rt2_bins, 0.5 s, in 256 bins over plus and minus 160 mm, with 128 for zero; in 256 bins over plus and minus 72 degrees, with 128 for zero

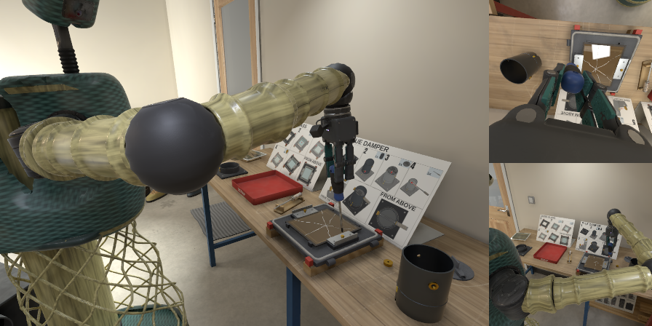R 795 -225 291, 8 -5 -100, -17 98 -6, 31. Base. Camera 523 -894 568, 3 94 -33, 100 -5 -6

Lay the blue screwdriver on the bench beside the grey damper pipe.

0 125 44 135 127 111 67 205 128 128 128
